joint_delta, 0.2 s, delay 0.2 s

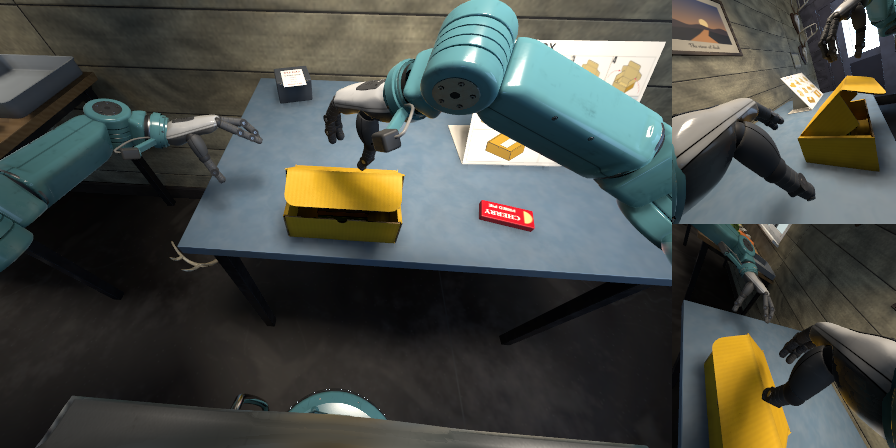R joints 85 26 -66 111 55 -73 37, 511 9 1042, 13 12 -98, 72 67 18, 55, tips 15 12 125, 21 82 125, 4 81 125. L joints 69 46 -60 55 139 -65 -60, 595 250 937, -7 -62 -79, -61 65 -46, 96, tips 15 12 123, 21 -106 124, 4 -106 125. Torso joints 278. Base. Head 4 54. Camera 153 5 1323, 59 4 -81, 7 -100 0

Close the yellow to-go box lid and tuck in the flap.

R515409500407481419644501t500500500i500501500m500500500 L518380493284508468574500t500499500i500500500m500500500 B500500500 E501500
